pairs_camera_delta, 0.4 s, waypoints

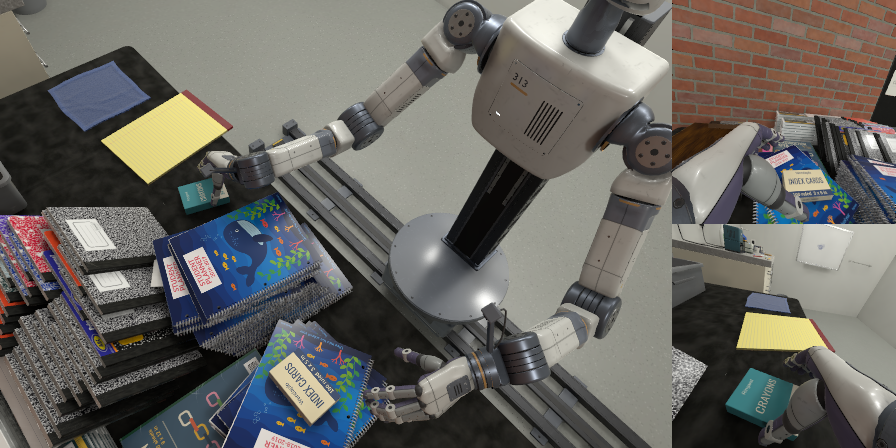R -327 -104 1184, -51 53 68, -38 -85 37, 95, tips 15 -9 124, 21 101 126, 4 102 125, -12 103 122, -27 99 105. L 87 256 788, -79 2 61, 53 -46 71, 96, tips 15 9 124, 21 -102 125, 4 -102 125, -13 -103 122, -28 -100 105. Base. Camera 1030, 8 -52 -85

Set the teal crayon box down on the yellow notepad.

R: position x=-6 y=+7 z=+8 rotation rx=+0.0 ry=+0.1 rz=-0.2 grip=-7 thumb thumb_x=+0 thumb_y=+3 thumb_z=+0 index index_x=+0 index_y=-1 index_z=-1 middle middle_x=+0 middle_y=-3 middle_z=+0 ring ring_x=+0 ring_y=-3 ring_z=+0 little little_x=-1 little_y=+0 little_z=+0 | L: position x=+1 y=+0 z=+0 grip=+1 thumb thumb_x=+0 thumb_y=+0 thumb_z=+0 index index_x=+0 index_y=+0 index_z=+0 middle middle_x=+0 middle_y=+0 middle_z=+0 ring ring_x=+0 ring_y=+0 ring_z=+0 little little_x=+0 little_y=-1 little_z=+0 | base forward=+0 left=+0 turn_left=+0.0
